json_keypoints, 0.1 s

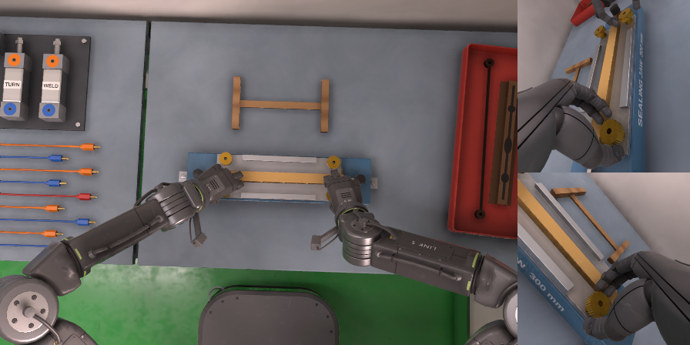R 488 -113 70, -1 0 -100, 98 19 -1, 36, tips 12 15 104, 20 63 105, 5 64 105, -8 34 55, -18 33 50. L 491 115 70, 0 1 -100, -58 81 1, 35, tips 12 -15 104, 20 -63 105, 5 -63 105, -8 -34 55, -18 -32 50. Base. Camera 404 35 1240, 11 1 -99, 3 -100 0
{"right": {"points": [488.6, -113.4, 190.1, 460.4, -118.7, 70.3, 514.9, -108.3, 69.9], "thumb": [12.4, 15.4, 104.4], "index": [19.7, 63.4, 105.2], "middle": [5.0, 63.6, 105.5], "ring": [-8.2, 34.1, 55.1], "little": [-17.9, 33.0, 50.1]}, "left": {"points": [490.2, 113.3, 189.7, 474.6, 137.3, 70.0, 506.6, 92.7, 69.5], "thumb": [12.5, -15.5, 104.4], "index": [20.4, -62.8, 104.9], "middle": [5.4, -63.1, 105.1], "ring": [-8.4, -33.6, 55.1], "little": [-17.8, -32.3, 49.7]}, "base": [0.0, 0.0, 0.000]}

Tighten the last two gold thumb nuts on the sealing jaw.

{"right": {"points": [488.2, -115.0, 190.5, 463.9, -128.5, 70.6, 512.5, -101.6, 70.5], "thumb": [12.1, 15.5, 104.4], "index": [19.6, 63.3, 105.3], "middle": [5.0, 64.0, 105.4], "ring": [-8.2, 34.1, 55.2], "little": [-17.6, 33.3, 49.5]}, "left": {"points": [488.4, 114.7, 190.8, 466.1, 131.2, 70.9, 510.6, 98.6, 70.8], "thumb": [12.7, -15.1, 104.4], "index": [21.0, -62.4, 104.9], "middle": [5.4, -63.3, 105.1], "ring": [-8.6, -34.0, 54.6], "little": [-17.5, -32.3, 49.7]}}
